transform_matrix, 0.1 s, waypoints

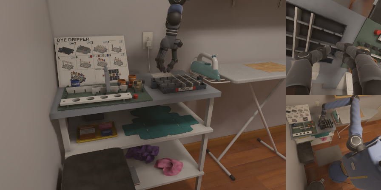R 115 -958 116, 14 2 -99, 97 18 14, 12, tips 0 -18 177, 15 17 178, -15 17 178. Base. Camera 619 -34 402, -34 -86 -39, -93 37 0
matrix: -0.177 0.975 0.136 0.115 0.984 0.177 0.016 -0.958 -0.008 0.137 -0.991 0.116; gripper: 0.012; thumb: 0.000 -0.018 0.177; index: 0.015 0.017 0.178; middle: -0.015 0.017 0.178
base: 0.000 0.000 0.000

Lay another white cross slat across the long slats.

matrix: -0.462 0.878 0.128 0.215 0.887 0.458 0.060 -0.976 -0.006 0.142 -0.990 0.146; thumb: 0.000 -0.017 0.177; index: 0.015 0.015 0.178
base: 0.000 0.000 -0.001
